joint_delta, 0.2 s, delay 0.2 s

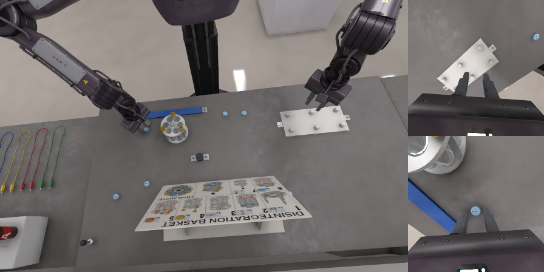R joints 82 70 -124 115 -52 -19 -101, 324 -310 17, 0 0 -100, 77 -63 0, 32. L joints 112 67 -128 111 -70 2 -99, 420 337 157, 0 0 -100, -77 -64 0, 30. Torso joints 817. Base. Camera 746 -42 790, -40 -2 -92, 14 99 -9

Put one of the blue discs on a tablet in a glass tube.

R500499500499500500500486 B500500500
